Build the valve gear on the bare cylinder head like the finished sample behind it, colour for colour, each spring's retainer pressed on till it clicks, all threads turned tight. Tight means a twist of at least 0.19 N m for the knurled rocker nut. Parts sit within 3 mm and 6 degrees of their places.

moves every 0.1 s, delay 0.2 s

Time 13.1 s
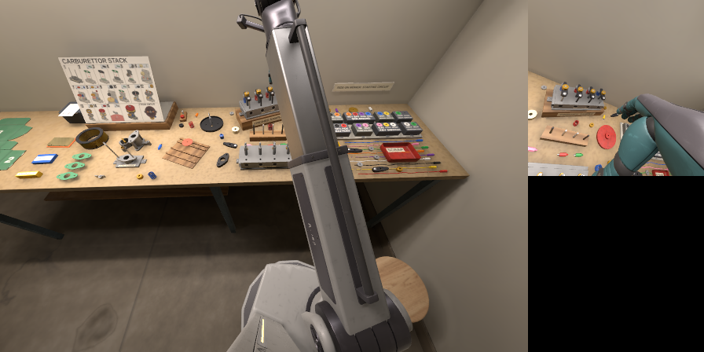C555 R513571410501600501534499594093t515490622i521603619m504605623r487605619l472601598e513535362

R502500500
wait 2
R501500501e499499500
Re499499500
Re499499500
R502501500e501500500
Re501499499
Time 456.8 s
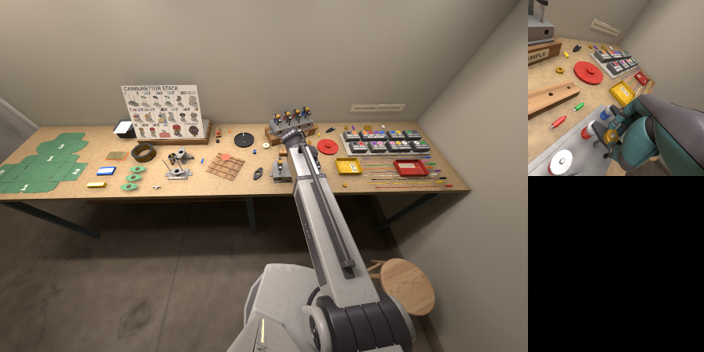C555 R555675398500600501598499520014t510532620i524562622m505561622r492529569l484530560e532624363

R501500501499507500500
R501500500500506500500t513526488r500500497l500501499
R501500500500507500500
R501500501500507500500t515526488r500500497l501500500
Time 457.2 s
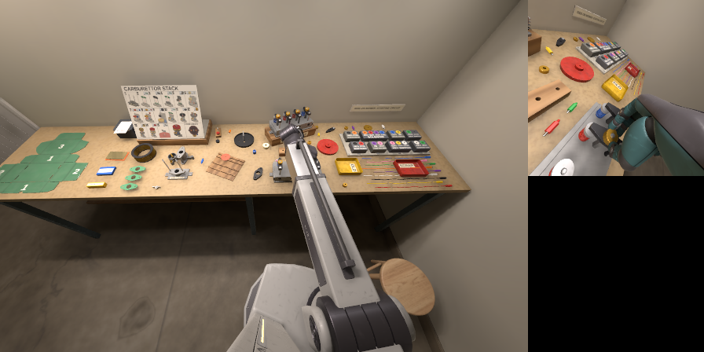C555 R555675398501600500600499507014t509533620i524562622m505561622r492529566l483531558e530625368

R501500501500507500500
R501500501500507500500i497484495m501487494
R501500501499506501500
R501500501500499500500t516525488m500488494
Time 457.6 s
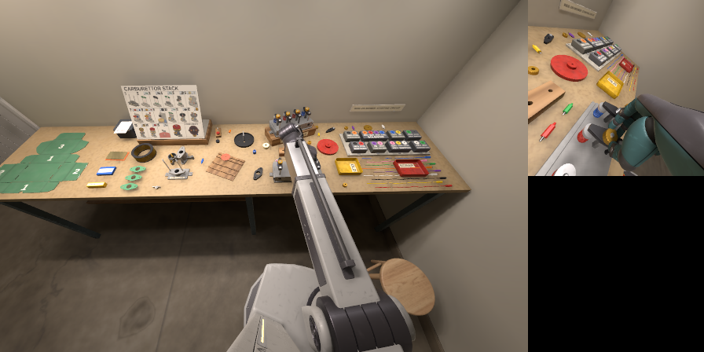C555 R555675398501600501600499498013t509533620i524563623m505560622r492528564l483531557e530625370

R501500501
hold
Rt514525488i498482494m500493496
hold
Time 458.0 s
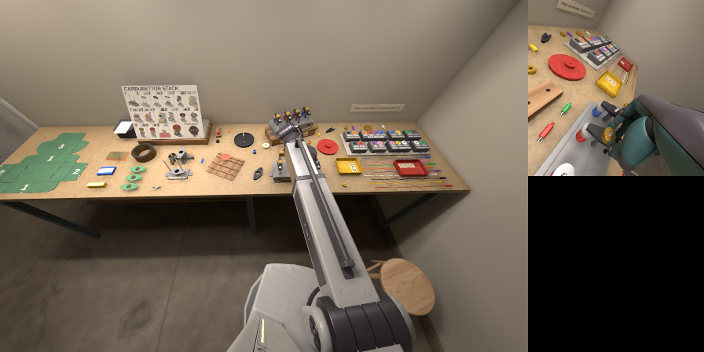C555 R555675397501600500600499496012t512533620i524564623m505556620r492528564l483531556e530625370

Rt512521491i498485495m500495497
Rt505508498i498494499m500498500r500500499
R501499504t499500500i499500500m500500501r500500501l501500500
R501498503t500499500i499500500m500501500r499500500l500500499
R502498503i500501500r500500499l499500500
R502494502t502499500m500500499r500500499l500500501
R501491502t502498500i500502500m500502500l500500501
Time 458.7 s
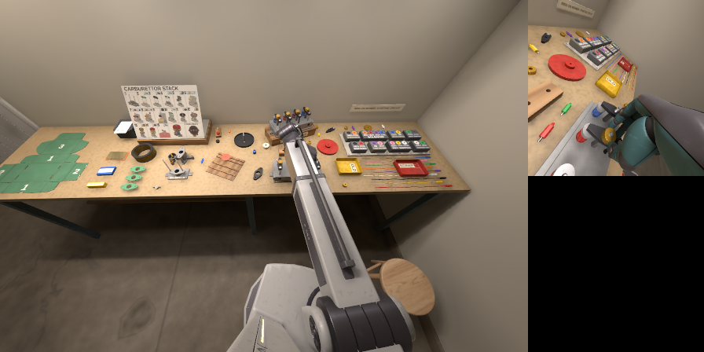C555 R555675397501600500600499496015t510532621i523566623m505558622r492528565l483531556e530625370

R501493501t502494500i500506500m500508500r500500503l501500504
Rt502492501i500507500m501511501r499501506l500499506
Rt502494501m501509501l500501507
Rt502497501i500501500m501505501r499502508l500500505
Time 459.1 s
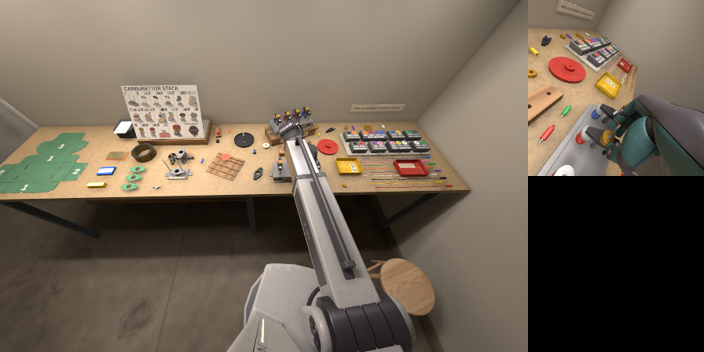C555 R555673398501600501600499496019t512530621i523567623m505560621r492528564l483531556e530622370

Rm501503501l500502508
Rr500502506
Rr500501503l500501505
hold
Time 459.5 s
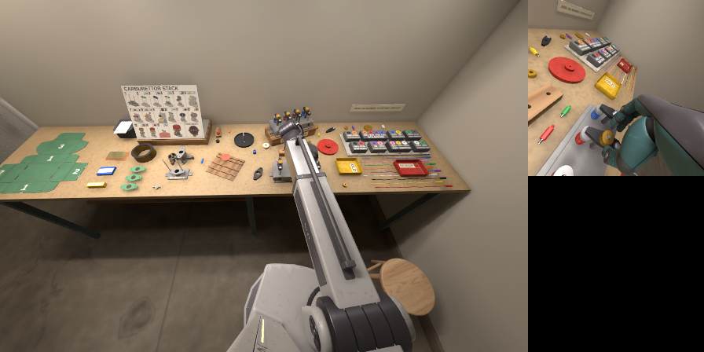C555 R555672398501600501600499496034t514523622i523573623m506571622r491530573l483531564e530622370

Rl500501502
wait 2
R501496501l500500501
R501491501
R501489500
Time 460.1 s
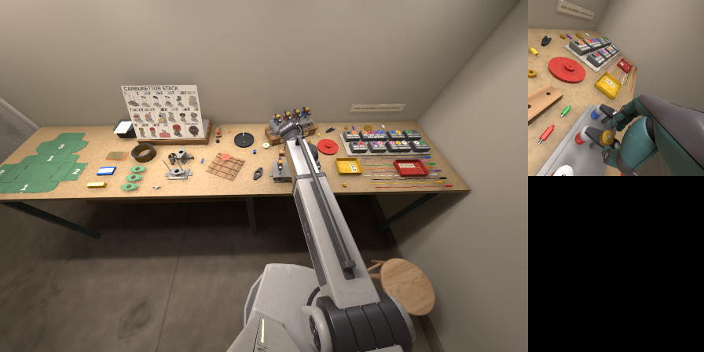C555 R555672398501600501600499496034t514523622i523572623m506572623r491531578l482532570e530622370

R501490500
R501493500
hold
hold
